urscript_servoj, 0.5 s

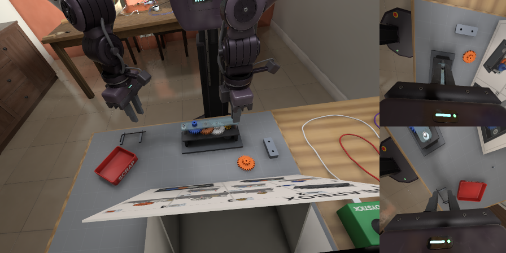R joints 113 55 -118 113 -77 9 74, 439 -255 151, 0 0 -100, 95 -31 0, 24. L joints 111 15 -121 103 -61 14 -86, 442 41 113, 1 0 -100, 99 14 1, 7. Torso joints 729. Base. Camera 831 -26 523, -66 -13 -74, -3 99 -14
servoj([1.9793, 0.9661, -2.0548, 1.9782, -1.3451, 0.1492, 1.2876]) # right
rq_move(199) # right
servoj([1.9352, 0.2635, -2.1106, 1.8007, -1.0670, 0.2364, -1.4924]) # left
rq_move(238) # left
set_torso([0.729])
set_base([0.000, 0.000, 0.0000])

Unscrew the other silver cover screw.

servoj([1.8091, 0.3210, -1.9617, 1.7764, -1.2146, 0.1486, -0.4506]) # left
rq_move(255) # left
set_base([0.000, 0.000, -0.0002])
